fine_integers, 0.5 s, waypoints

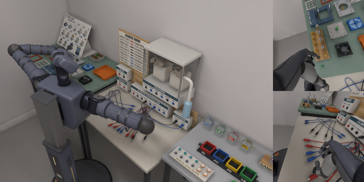R 284 -272 839, -32 31 -90, 69 72 0, 15, tips 17 26 106, 17 68 108, 7 44 74, -10 40 66, -22 39 59. L 414 340 1057, 17 -49 -85, 0 -87 50, 72, tips 15 12 123, 16 -106 124, 6 -44 74, -10 -40 66, -21 -39 60. Base. Camera -743 -964 2133, 69 40 -61, 51 -86 1
28387,-27209,83853,-10059,-25169,-2396,1539,1681,2556,10633,1737,6834,10810,665,4357,7368,-998,4024,6557,-2170,3918,5923,41370,34015,105681,26085,589,2294,7210,1514,1228,12299,1550,-10559,12377,617,-4406,7392,-988,-4022,6624,-2102,-3914,5951,0,0,0

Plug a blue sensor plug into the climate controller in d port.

26515,-25478,80138,-9901,-25251,-2401,1541,1657,2535,10634,1741,6824,10805,666,4357,7378,-1002,4023,6545,-2152,3942,5895,41384,34005,105697,26084,590,2293,7157,1508,1199,12309,1570,-10571,12419,615,-4405,7382,-996,-4032,6565,-2157,-3914,6013,-2,0,-1
